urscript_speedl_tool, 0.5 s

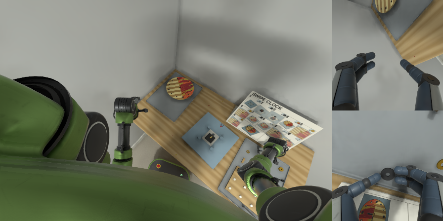R 701 954 138, 1 100 -1, -97 1 25, 26, tips 0 -22 129, 12 21 131, -12 21 131. L -184 696 398, 1 67 74, -2 74 -67, 55, tips 0 37 145, 12 -35 147, -12 -35 147. Base. Camera 1809, 0 89 46, 100 0 0

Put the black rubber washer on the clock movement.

speedl(in_tool([0.000, 0.000, 0.000, 0.00, 0.00, 0.00]), a=5) # right
rq_move(248) # right
set_thumb([0.000, 0.014, 0.000]) # right
set_index([0.000, -0.008, -0.001]) # right
set_middle([0.000, -0.008, -0.001]) # right
speedl(in_tool([0.000, 0.000, 0.000, 0.00, 0.00, 0.00]), a=5) # left
rq_move(142) # left
set_thumb([0.000, 0.000, 0.000]) # left
set_index([0.000, 0.000, 0.000]) # left
set_middle([0.000, 0.000, 0.000]) # left
set_base([0.000, 0.000, 0.000])
